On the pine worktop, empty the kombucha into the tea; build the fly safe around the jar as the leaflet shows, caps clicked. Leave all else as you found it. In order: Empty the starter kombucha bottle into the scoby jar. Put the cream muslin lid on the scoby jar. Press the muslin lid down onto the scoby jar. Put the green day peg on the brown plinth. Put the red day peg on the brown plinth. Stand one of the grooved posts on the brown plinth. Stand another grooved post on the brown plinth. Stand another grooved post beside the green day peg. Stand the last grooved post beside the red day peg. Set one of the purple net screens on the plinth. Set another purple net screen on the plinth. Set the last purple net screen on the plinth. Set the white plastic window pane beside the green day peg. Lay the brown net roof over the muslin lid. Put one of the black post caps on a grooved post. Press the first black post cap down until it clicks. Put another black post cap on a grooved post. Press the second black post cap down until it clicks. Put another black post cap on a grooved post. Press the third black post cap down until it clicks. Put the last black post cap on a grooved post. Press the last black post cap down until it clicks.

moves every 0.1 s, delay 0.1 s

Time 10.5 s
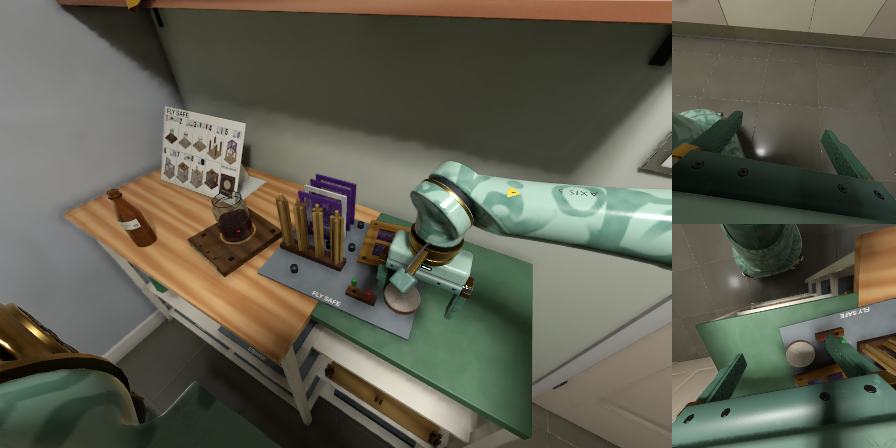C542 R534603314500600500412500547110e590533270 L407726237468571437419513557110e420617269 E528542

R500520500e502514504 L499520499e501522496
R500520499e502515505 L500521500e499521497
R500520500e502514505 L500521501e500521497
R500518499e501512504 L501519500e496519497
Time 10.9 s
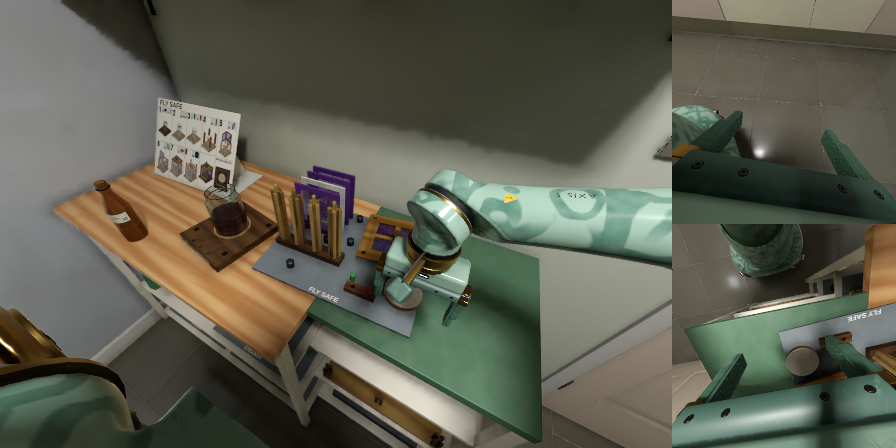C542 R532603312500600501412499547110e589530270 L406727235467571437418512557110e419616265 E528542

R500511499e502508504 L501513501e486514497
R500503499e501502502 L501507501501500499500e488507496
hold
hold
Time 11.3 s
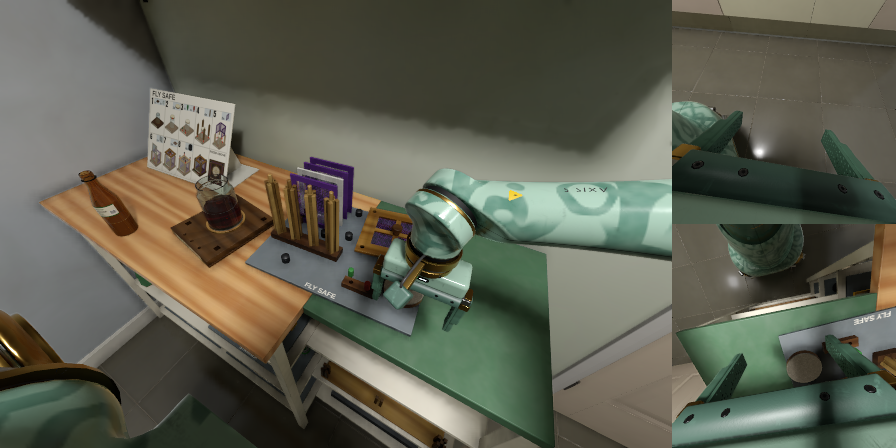C542 R531600309500600501412500547110e588525268 L405725233467571438419512557110e414614261 E528542

hold
hold
R500496500 L500500500
R500491500
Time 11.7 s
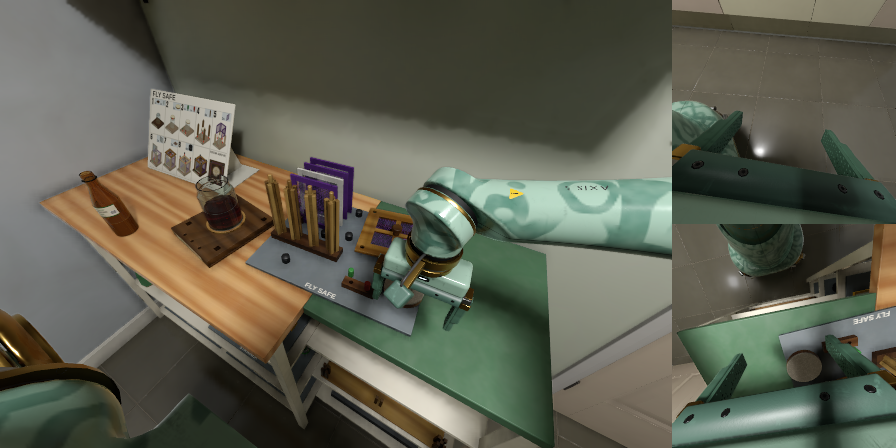C542 R531601309500600500412500547110e588526268 L405725233468571438419512557110e414614261 E528542

R500482500
R500475500
R500471500
R500472499
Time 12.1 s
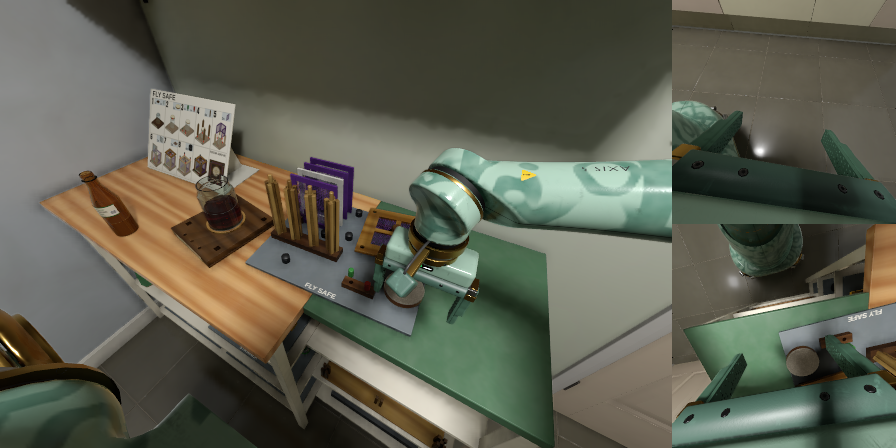C542 R531592309500600501412500547110e588520267 L405725233468571438419512557110e414614261 E528542

R500479500
R500487500
R500494500
hold
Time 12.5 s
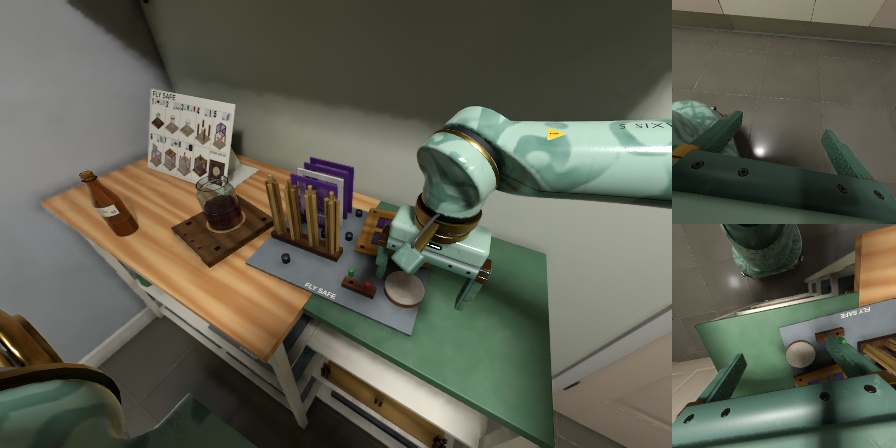C542 R531584309500600500412499547110e588516265 L405725233468571438419512557110e414614261 E528542

hold
hold
B500502500
B500506500
B500511499
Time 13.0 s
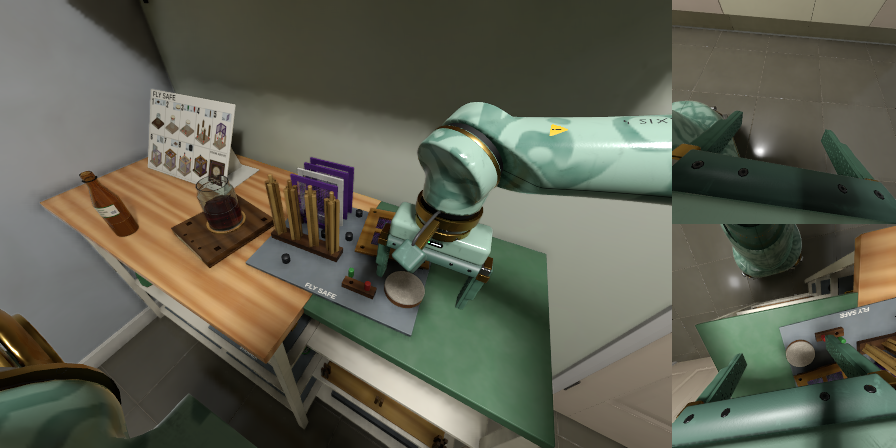C542 R531584309500600500412499547110e587516266 L404725233467571438419512557110e414614261 E528542

B500515499
B500519499
B501523499
B501528499
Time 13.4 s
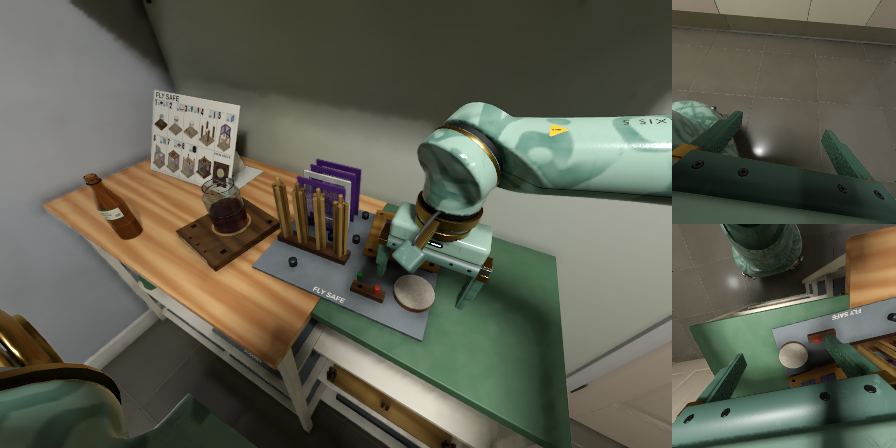C542 R531584309500600500412499547110e589516265 L404725233467571438419512557110e415614261 E528542

B501532499
B500535498
B500538498
B501542498
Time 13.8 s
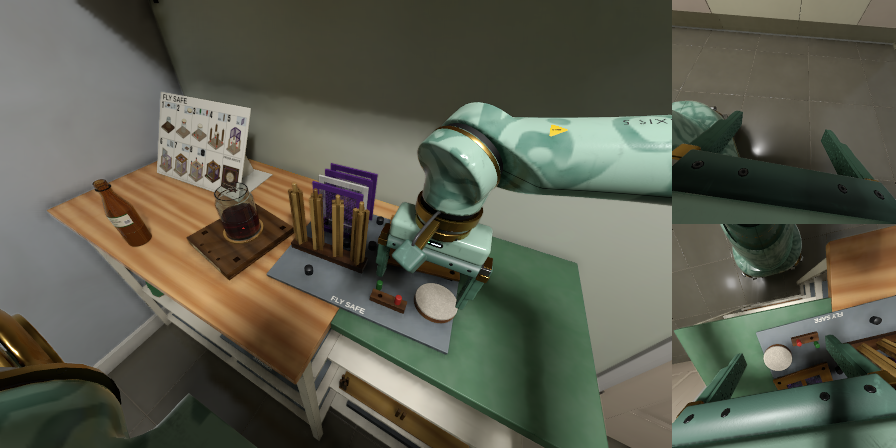C542 R531584309500600500412499547110e588516266 L404725233468571438419512557110e414614261 E528542

B501545498
B501548498
B501551498
B501553498
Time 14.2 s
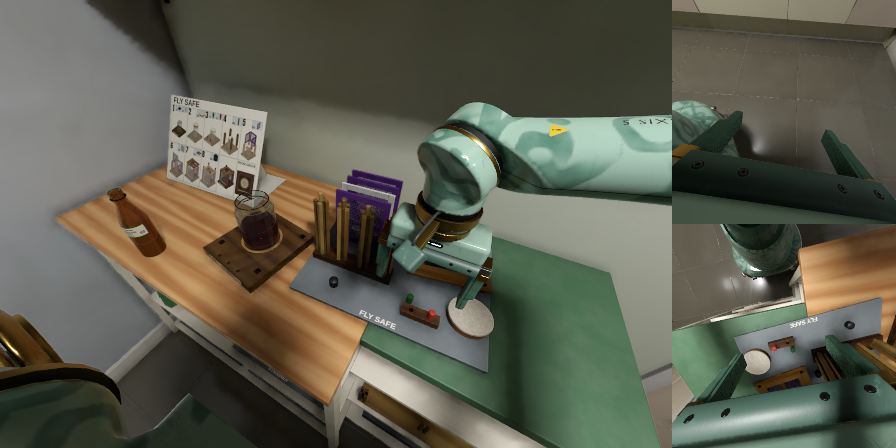C542 R531584309500600501412499547110e587516266 L404725233467571438419512557110e414614261 E528542

B501554497
B501556497
B501557497
B501558498
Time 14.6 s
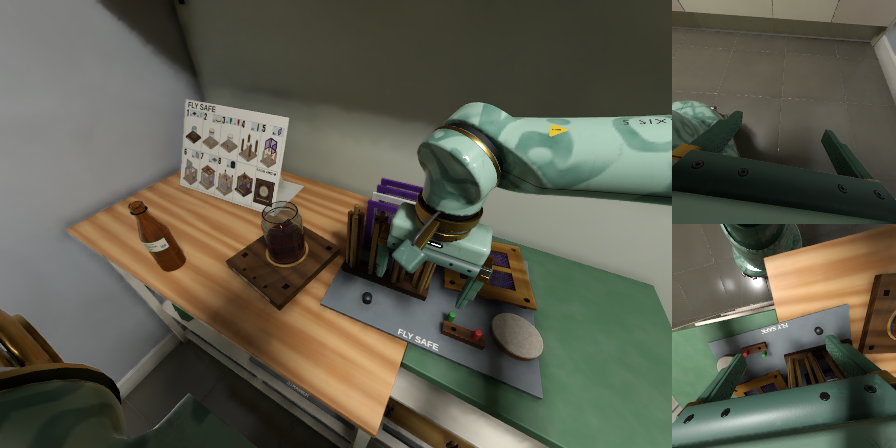C542 R531584309500600500412499547110e588516265 L405725233468571438419512557110e414614261 E528542

B501560498
B501560497
B501559497
B501559497
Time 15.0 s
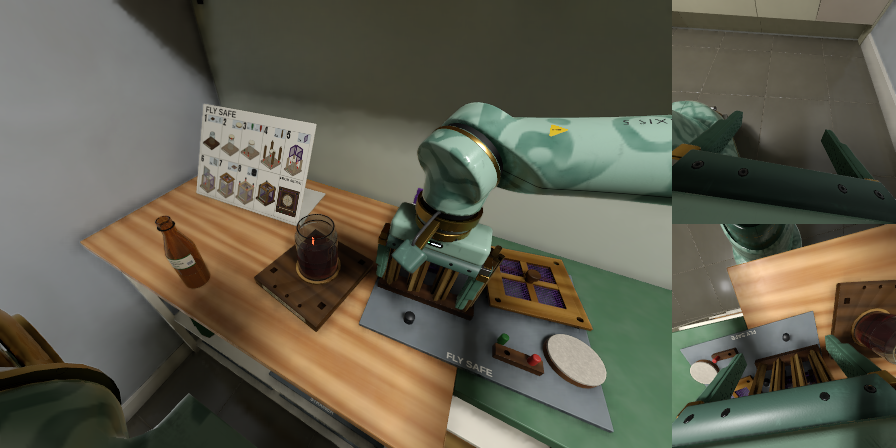C542 R531584309500600500412500547110e588516265 L405725233468571438419513557110e415614261 E528542

B501559497
B501558497
B501556498
B501554498
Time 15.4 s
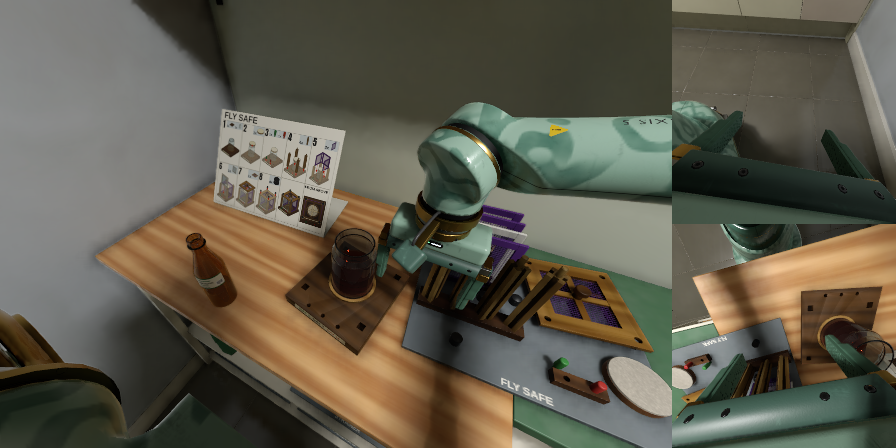C542 R531584309500600500412500547110e588516265 L405725233468571438419513557110e415614261 E528542

B501553498
B501551497
B501548498
B501545498
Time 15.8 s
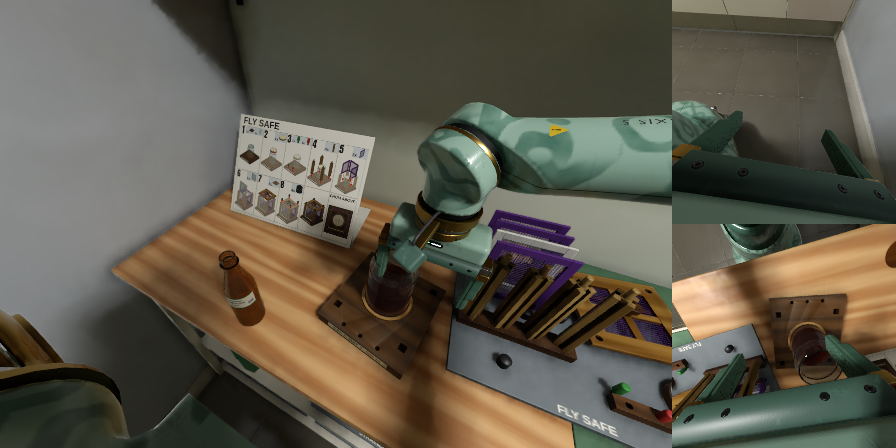C542 R531584309500600500412500547110e588516265 L405725233468571438419513557110e415614261 E528542

B501542498
B501539498
B500535499
B500531499
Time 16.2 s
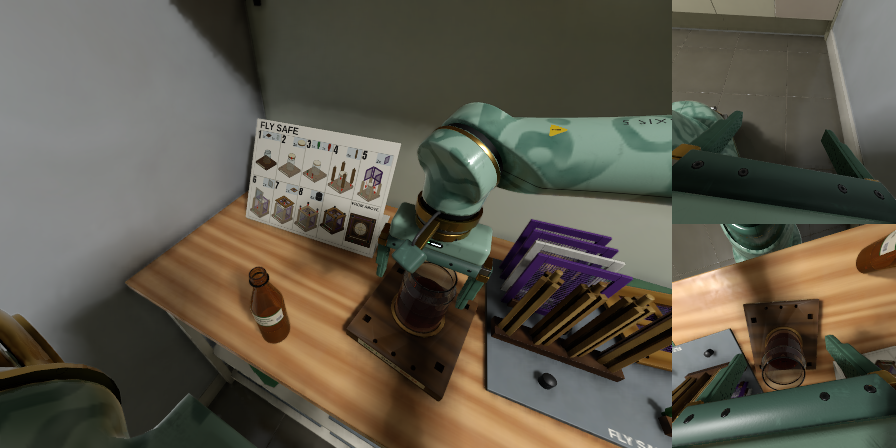C542 R531584309500600500412500547110e590516264 L405725233468571438419513557110e416614260 E528542

B500527499
B501523498
B501519499
B500515499
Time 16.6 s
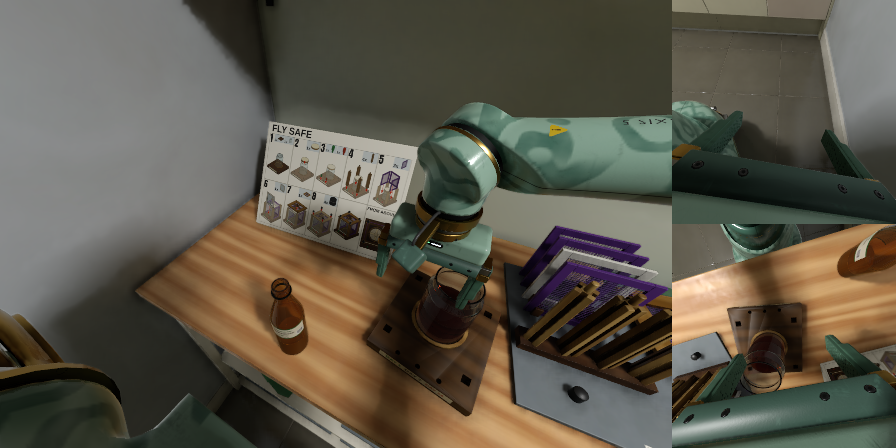C542 R531584309500600500412500547110e588516265 L405725233468571438419513557110e415614261 E528542

B500511500
B500506500
hold
hold
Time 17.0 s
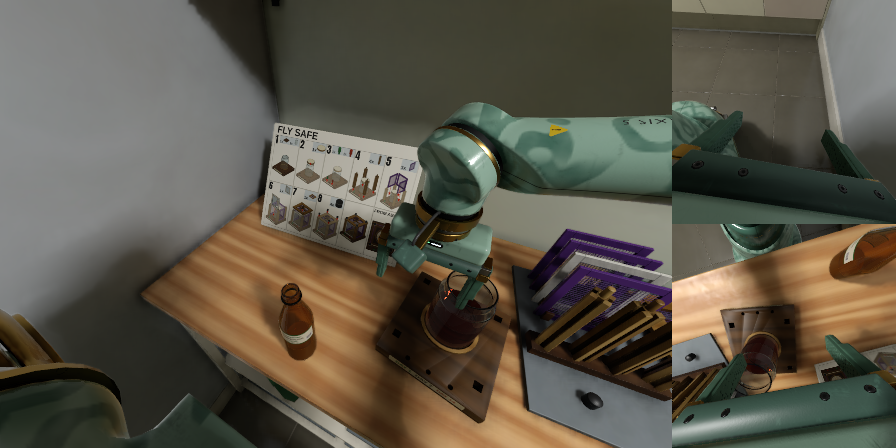C542 R531584309500600500412500547110e588516265 L405725233468571438419513557110e415614261 E528542

hold
hold
R497502499501502502485
R495504498502505504500
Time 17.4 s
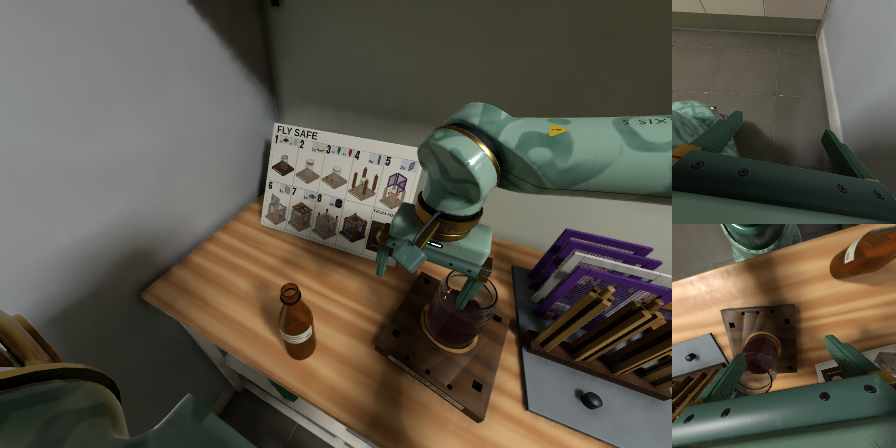C542 R531585309499600501412498548095e588517265 L405725233468571438419512557110e415614261 E528542

R492508497503509507500
R488511497503513510500
R486513496503514512500
R485513496503514512500
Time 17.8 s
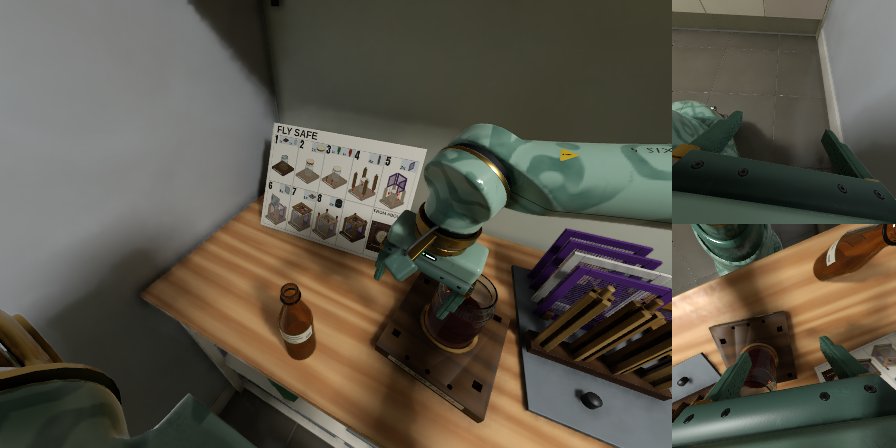C542 R526589308486599507423485562095e593524265 L405725233468571438419512557110e414614261 E528542

R485512496503514512500
R484512496503514513500
R485512496502514514500
R485511496501513514500
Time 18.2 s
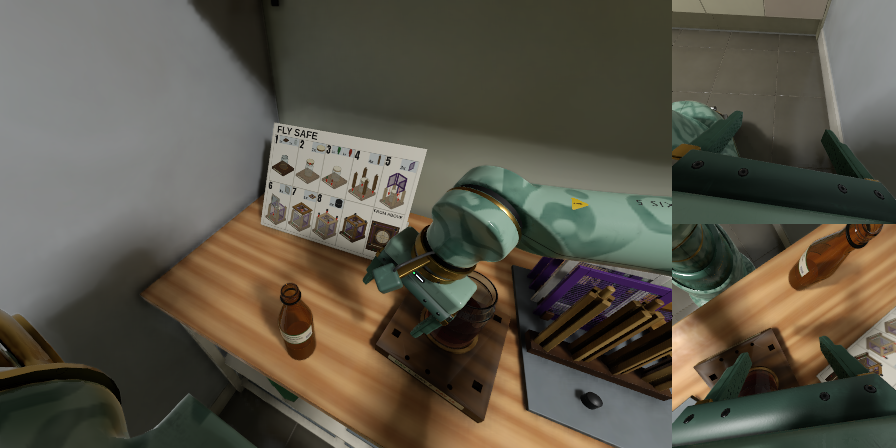C542 R520594306470594515441470575095e599534263 L405725233468571438419512557110e414614261 E528542

R485511497500513513500
R484511496499513514500
R483511496499513514500
R484510496499512514500
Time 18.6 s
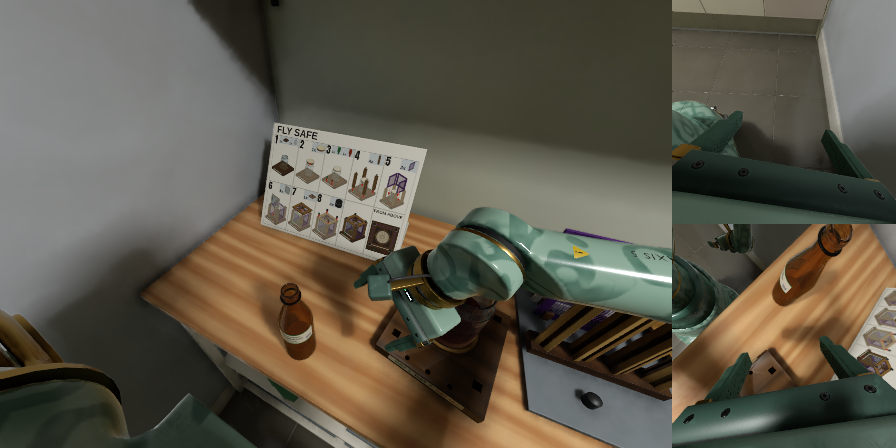C542 R514599305457588520461461583095e601542261 L405725233468571438419512557110e414614261 E528542

R484510496499512515500
R484510497498512515500
R484509497497511515500
R485509497497511515500
